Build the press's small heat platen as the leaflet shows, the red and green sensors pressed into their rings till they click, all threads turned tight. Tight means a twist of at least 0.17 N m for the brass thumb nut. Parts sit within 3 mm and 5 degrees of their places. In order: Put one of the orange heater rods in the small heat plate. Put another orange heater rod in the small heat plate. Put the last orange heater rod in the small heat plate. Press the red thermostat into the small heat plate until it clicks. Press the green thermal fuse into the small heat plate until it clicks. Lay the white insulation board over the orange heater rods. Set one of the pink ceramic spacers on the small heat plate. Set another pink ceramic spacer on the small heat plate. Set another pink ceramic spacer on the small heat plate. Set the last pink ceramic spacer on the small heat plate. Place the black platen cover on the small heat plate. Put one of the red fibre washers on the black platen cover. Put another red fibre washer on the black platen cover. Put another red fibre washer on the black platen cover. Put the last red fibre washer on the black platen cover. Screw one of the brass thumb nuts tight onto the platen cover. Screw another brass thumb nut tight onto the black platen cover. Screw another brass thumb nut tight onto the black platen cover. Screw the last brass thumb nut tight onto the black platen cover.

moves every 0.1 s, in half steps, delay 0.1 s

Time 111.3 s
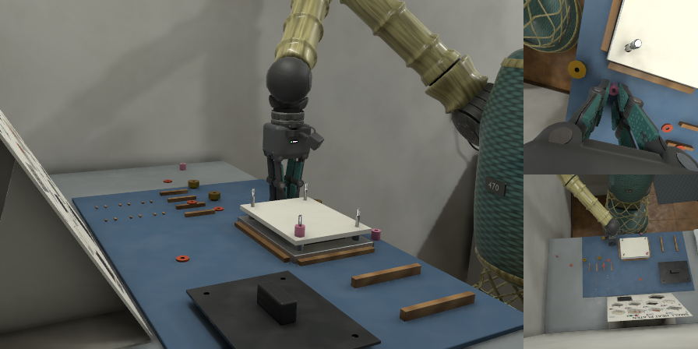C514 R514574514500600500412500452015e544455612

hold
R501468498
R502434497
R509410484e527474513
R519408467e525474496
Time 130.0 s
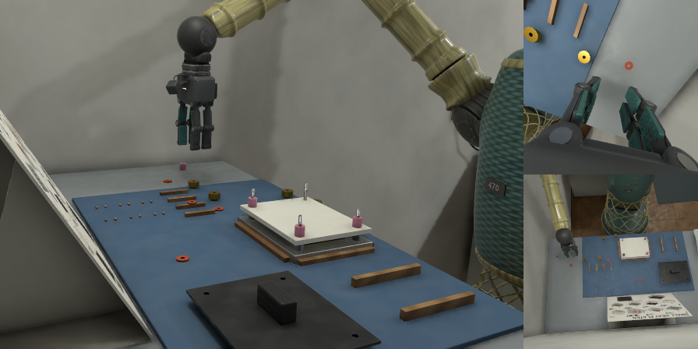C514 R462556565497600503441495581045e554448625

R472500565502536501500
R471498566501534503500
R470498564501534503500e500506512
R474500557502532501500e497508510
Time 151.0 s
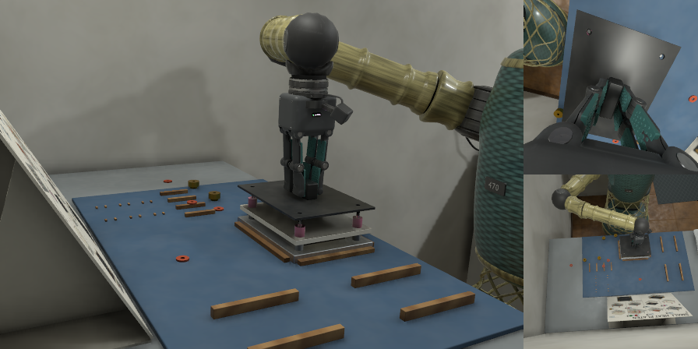C514 R521556474500600500412500452022e516501594

R499512497
R500510500
R500508500
R500508500
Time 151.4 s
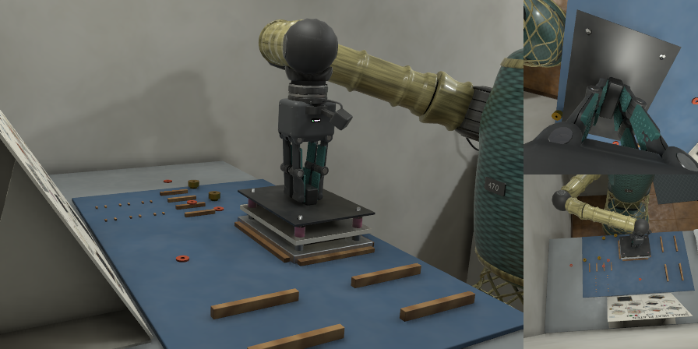C514 R521558474500600500412501452022e516503594

R500504500
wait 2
R500502500
R498500499
R497500498
hold
R498500499
R500500500
R502500501
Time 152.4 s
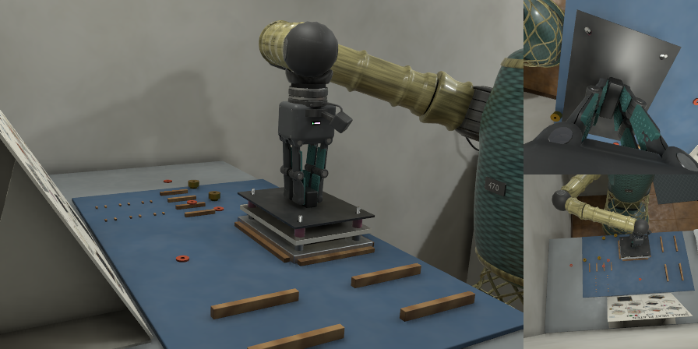C514 R521559474500600500412500452022e516503594

R503500502
R502500501
R499496497
R499496495
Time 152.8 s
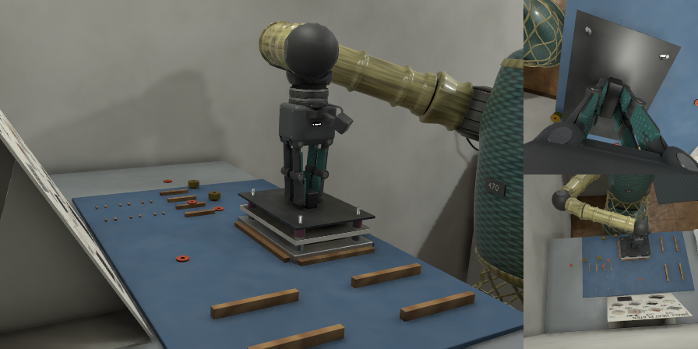C514 R521559474500600500412500452022e516503594

hold
hold
R498498503
R497498505
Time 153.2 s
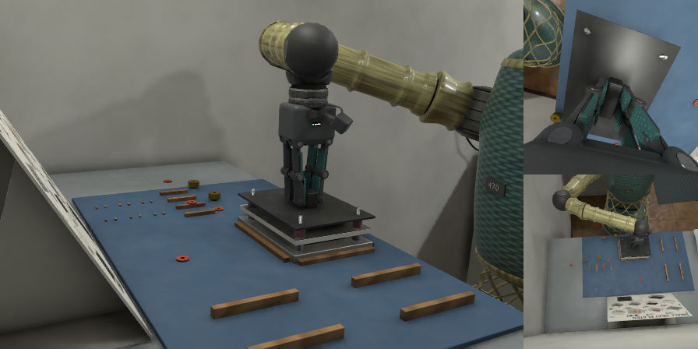C514 R521559474500600501412501452022e516503593

hold
hold
R499498497
hold
R501500498
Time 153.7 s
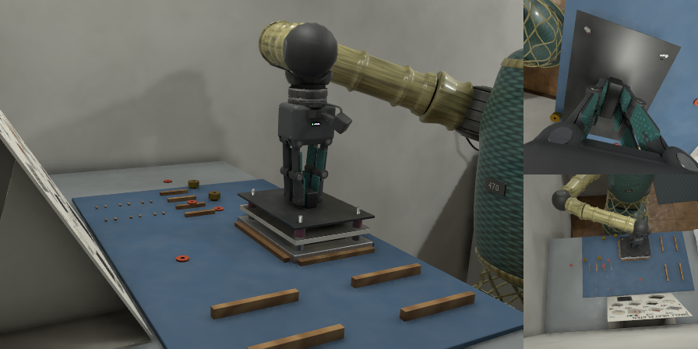C514 R521559474500600500412500452022e516503594

hold
hold
hold
R500498500500500500512
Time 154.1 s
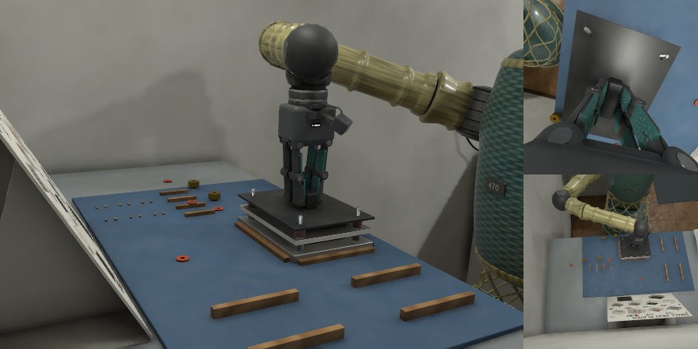C514 R521560474500600500412500452022e516503594

hold
hold
hold
R500502500
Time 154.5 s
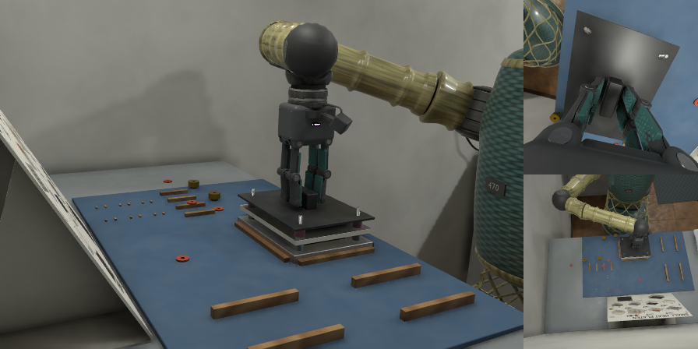C514 R521559474500600500412500452034e516502594

hold
hold
hold
R500468500e503492499
R496440495e506480497
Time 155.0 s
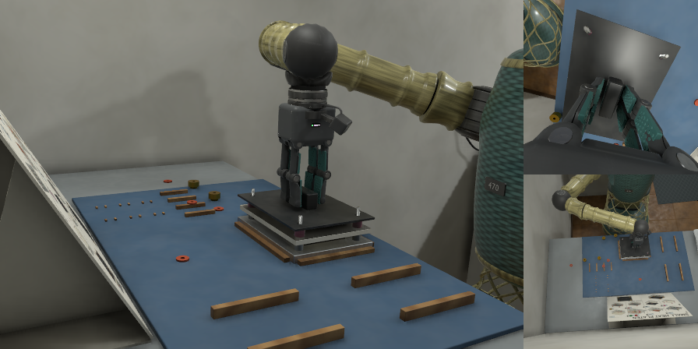C514 R521560474500600500412500452034e516503594

R472438477e507478476
R445458455500500500511e503486454
R424480440e501498438
R417494436e501508429
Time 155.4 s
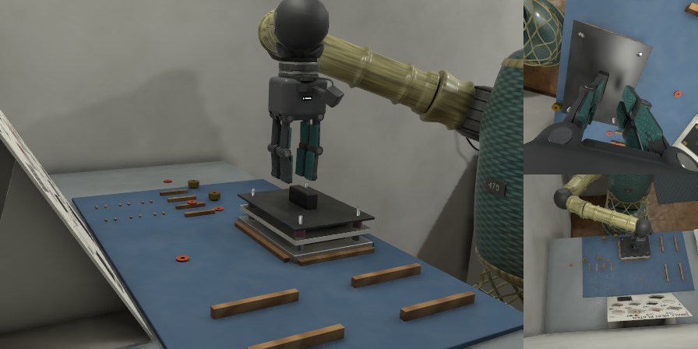C514 R514548469501600500412501453034e517499589

R414500433e502512423
R414502433e506510421
R414502433e509512415
R416504434e513516413
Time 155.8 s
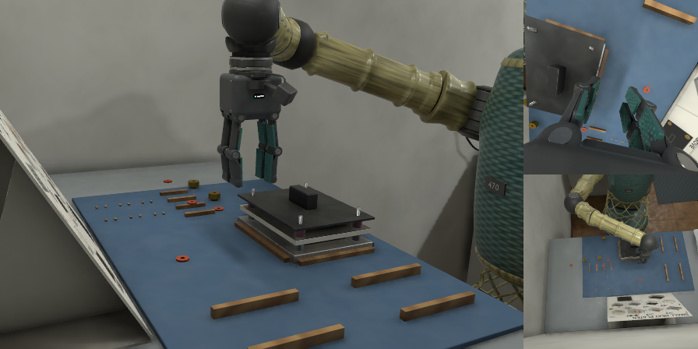C514 R496547455501600501412501452045e517501572

R417512436e515520409
R425522441e516526415
R453534462
R479540484
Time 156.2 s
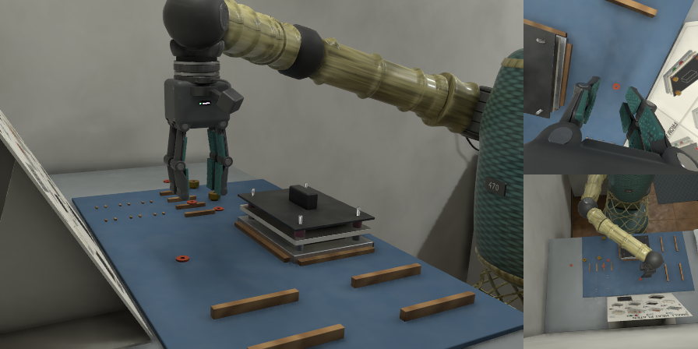C514 R478549441501600501412501452045e521506552

R494526499
hold
hold
R501500498
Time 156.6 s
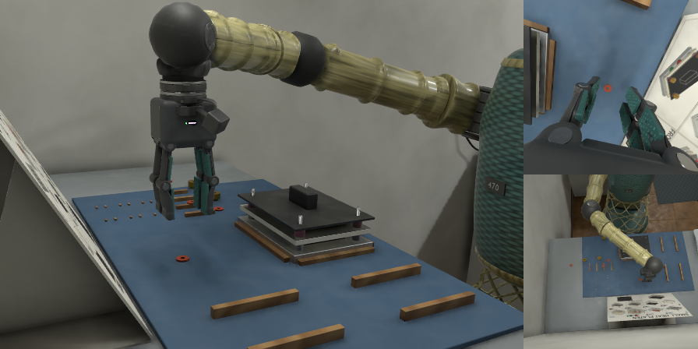C514 R476555439500600500412500453045e521508550

hold
hold
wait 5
R501530503500500500483
R500560507e488530514
